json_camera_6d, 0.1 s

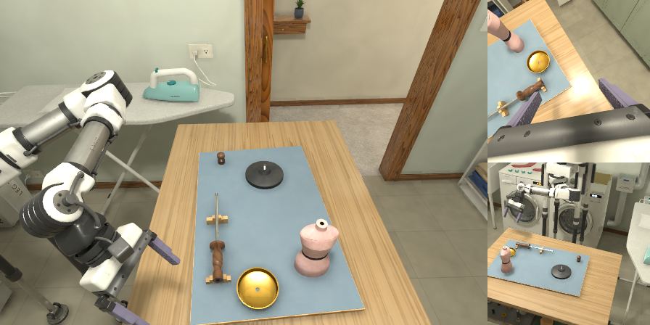R -156 229 520, 57 71 42, -27 64 -72, 110. Base. Camera 680, -2 -76 -65
{"arm": {"position": [-0.156, 0.229, 0.520], "rotation": [0.775, -0.299, -0.557, -0.268, 0.643, -0.718], "gripper": 0.110}, "base": [0.000, 0.000, 0.000]}

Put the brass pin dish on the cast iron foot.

{"arm": {"position": [-0.156, 0.229, 0.519], "rotation": [0.775, -0.297, -0.557, -0.268, 0.643, -0.717], "gripper": 0.110}, "base": [0.001, 0.000, 0.000]}
